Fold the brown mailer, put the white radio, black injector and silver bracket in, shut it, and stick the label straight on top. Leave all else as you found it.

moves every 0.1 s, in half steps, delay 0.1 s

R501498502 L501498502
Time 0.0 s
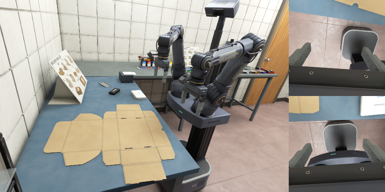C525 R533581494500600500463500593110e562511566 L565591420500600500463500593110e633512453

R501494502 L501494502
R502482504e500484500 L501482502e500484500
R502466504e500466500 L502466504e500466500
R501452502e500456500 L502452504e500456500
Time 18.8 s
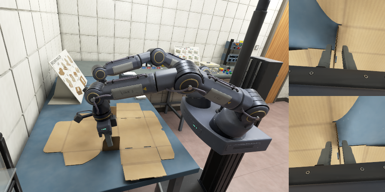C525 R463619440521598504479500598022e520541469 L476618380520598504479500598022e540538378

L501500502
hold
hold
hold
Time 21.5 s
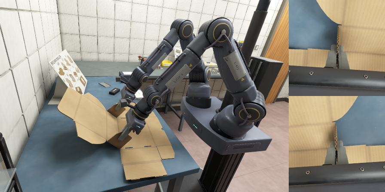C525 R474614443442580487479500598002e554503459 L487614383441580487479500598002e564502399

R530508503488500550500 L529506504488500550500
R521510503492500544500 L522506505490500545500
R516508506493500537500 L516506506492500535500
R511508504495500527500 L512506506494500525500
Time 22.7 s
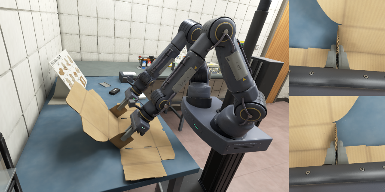C525 R473613442448585490480500598003e550503465 L486614382449585488479501598002e562503401

R471510496512498446500e409544588 L474506497513500447500
R476512496511498448520 L478506495512500452520
R486508498507498463500 L488506497510500469500
L497502499
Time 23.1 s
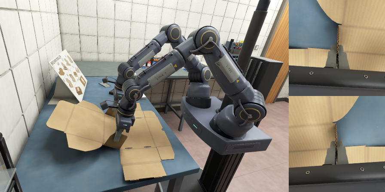C525 R468615441481598496479500598002e535512477 L480615381481598496479500598010e553512402

R504502500 L505498502500500500500
hold
hold
R500498500 L500496500
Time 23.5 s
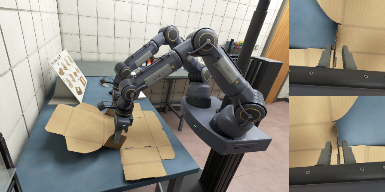C525 R468615441481598496479500598022e534513477 L481615381482598496479500598022e553512402

R507468501 L507468501
R518430505500500500513 L517432503500500500513
R534424510499500498500 L536424505
R550448516499500494524 L552448506502500495538
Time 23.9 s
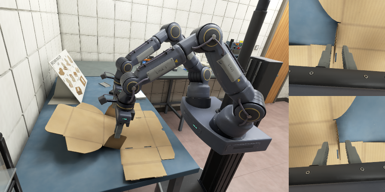C525 R471604442482598496479500598035e540506481 L484604382481598496479500598022e560505402

R564480523501500488500 L567480506504500489500
R577500527500500487535 L580500506505500487540
R588514531499500485500 L594512506507500486540e533474495
R594518535501500484535 L601516507507500486540
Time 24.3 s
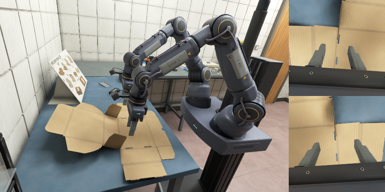C525 R487603447491599496479502598084e546500487 L500603383490599500479498598062e568499401

R594524535501500484500 L600524510507500486540
R593532533500500487500 L597532509505500487532
R587542529500500491500 L592542507505500491500
R580550528 L585550506
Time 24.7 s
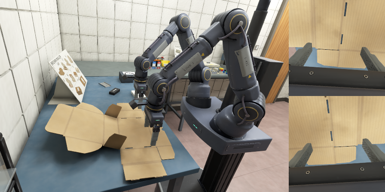C525 R506610454500600496479504598108e550497491 L521610385498600504479496598108e574495398

R580560528501500497500 L586562508
R581568530 L586568508
R560552523 L563550506
R526520508 L528520502
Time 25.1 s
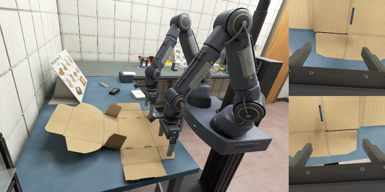C525 R521623460501600496479504598108e550497490 L537623386499600504479496598108e573495395

hold
hold
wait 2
L500498500
R498498501
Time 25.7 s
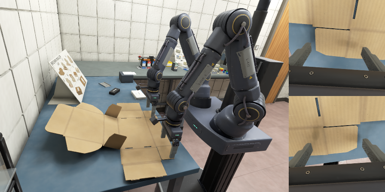C525 R522623460501600496479504598108e550497489 L537623386499600504479496598108e573495395

L500500500
L500500500
hold
hold
R504524500 L503522501
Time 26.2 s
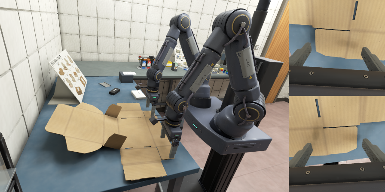C525 R521623460501600496479504598108e550497490 L537623386499600504479496598108e573495395

R507544497 L502542504
R506534488 L501534511
R506510484 L499510516500502500500
R506504484 L501504515
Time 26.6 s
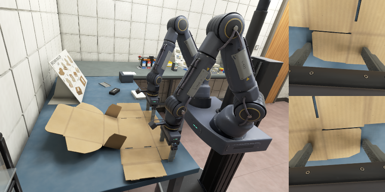C525 R522629459501600498479502598109e546500484 L537629387499600503479497598109e568498396

R505502491
R505490491 L500490509
R505476491 L500478509
R503464488 L499464512
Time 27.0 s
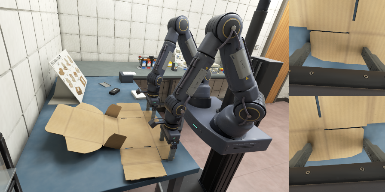C525 R522628458501600498479502598110e548499485 L537628387499600502479498598110e569497397

R506460484 L499460516503500501500e531480514
R506462480 L499462521
R506468480 L498468523
R505478482496500500500 L498478519
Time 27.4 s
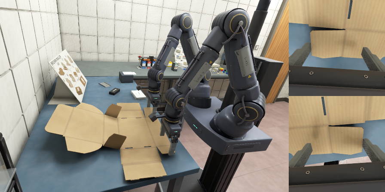C525 R523620456501600498479502598110e553495487 L536620389499600502479498598110e576494401

R504488489496500500480 L501490511504500500480
R498498514493500499500 L505500487507500501500
R493504537490500498473 L510506464510500502473
R493518537491500500500 L510518464510500502500
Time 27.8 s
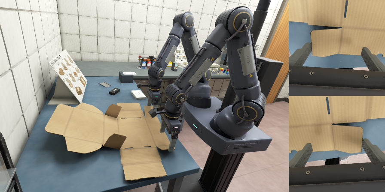C525 R522619458501600496479504598095e553495492 L537619388499600504479496598095e576493396

R497532526496500500488 L508532474505500502488
R498542519497500499500 L506542480503500501500
R498540519497500499500 L506540484503500501500
R499524512 L505524491
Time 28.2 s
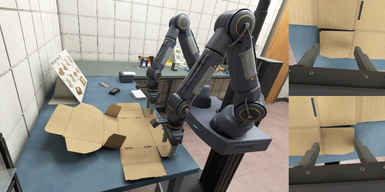C525 R521626463502600492480508598075e547499494 L538626382499600508479492598075e570497389

hold
hold
L502498499
R502498499 L501498502
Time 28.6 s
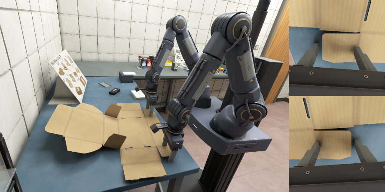C525 R521628464502600492479509597075e546500494 L538628382498600508480491598075e569498388

R505500491 L499500512
R506500484 L497498521
R505484482 L497482521
R506466484 L498464519
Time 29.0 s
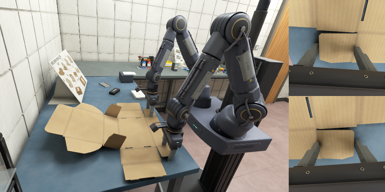C525 R521628462502600492480508598076e547499492 L537627384498600508479492597076e570497390

R507450472 L498454528
R511446462 L495450536
R510450455 L494452543
R511460453 L491460546
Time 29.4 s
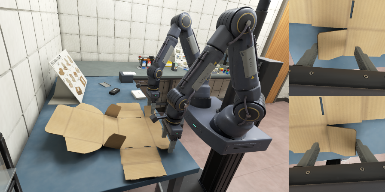C525 R522619458502600493480508598076e553495493 L537619388498600507479492598076e576493394

R512470450 L490470549e522490532
R513478449496500500484 L491478551503500501484e515494531
R512488456491500500500 L493486545508500503500
R511496462485500496469 L493494541517500503468
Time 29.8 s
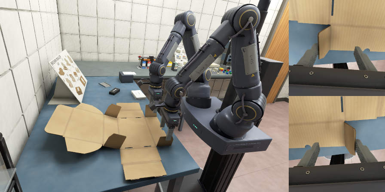C525 R524612447502600490479510597076e556493490 L534612400498600509479491597075e582491401

R509506463475500494500 L493506537525500506500
R508514465471500494470 L494516534530500508467
R510528469468500493500 L496528533532500507500
R509538472468500493497 L495536531532500507494
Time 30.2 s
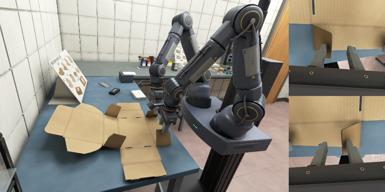C525 R526614439506596473480528594032e549497496 L533614407494596527480472594032e578493390

R505544478471500494500 L496542524529500506500
R505542482476500496500 L498542519525500506500
R506532488486500498500 L501532511515500504500
R504518494 L503518505
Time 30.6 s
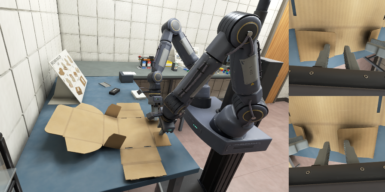C525 R527623434509589455482546587030e538507503 L531623412490589545481454587030e569501376

hold
R504504498 L504504503497500499500
R503486505512498501500 L505486496487502495500
R501464515527498505500 L507464486474502492500
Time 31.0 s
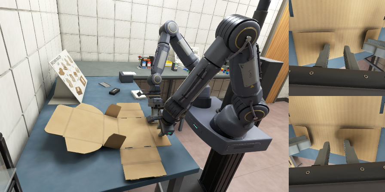C525 R527624434509589455482546587029e539506500 L531624412490589544482455587029e570499379

R496448529533500509500 L510450471468500493500
R495450540535502508500 L513450458463498493500
R491464546535502508500 L511466453463500493500
R489478547533500509497 L508474452466500494500
